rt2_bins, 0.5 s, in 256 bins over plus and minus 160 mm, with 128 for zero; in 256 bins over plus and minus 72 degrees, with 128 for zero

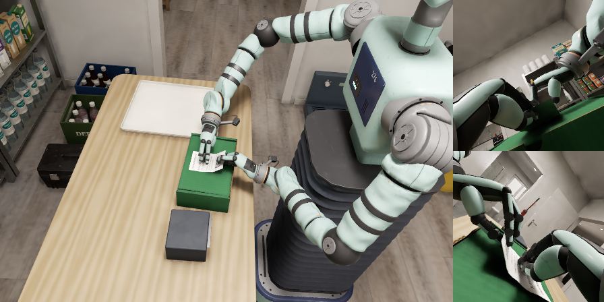R 465 1 91, 6 56 -82, 24 79 56, 0, tips 12 39 101, 19 43 106, 3 41 105. L 416 7 103, 83 -34 -45, -51 -12 -85, 0, tips 13 -36 103, 18 -42 105, 4 -44 104. Base. Camera 444 709 919, -4 -67 -74, -100 -3 8

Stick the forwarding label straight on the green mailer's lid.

0 128 128 128 128 128 128 255 128 128 128 128 128 128 128 128 128 128 128 128 128 128 128 255 123 151 140 130 109 138 128 119 132 128 128 128
